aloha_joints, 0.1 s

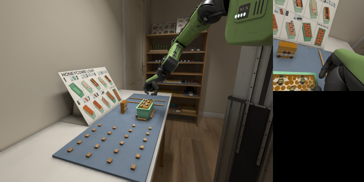R joints -52 64 136 -85 125, 234 -403 108, 9 1 -100, 31 -95 2, 10, tips 18 29 106, 17 65 108, 6 44 74, -10 40 66. Torso joints 813. Base. Camera 604 262 330, -38 -89 -25, -92 39 -1
[-0.905, 1.116, 2.374, -1.483, 2.190, 0.11, 0.018, 0.029, 0.106, 0.017, 0.065, 0.108, 0.006, 0.044, 0.074, -0.010, 0.040, 0.066, 0.813, 0.000, 0.000, 0.000]

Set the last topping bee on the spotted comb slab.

[-0.922, 1.148, 2.388, -1.487, 2.229, 0.11, 0.017, 0.029, 0.107, 0.017, 0.064, 0.108, 0.006, 0.044, 0.074, -0.010, 0.040, 0.066, 0.813, 0.000, 0.000, 0.000]
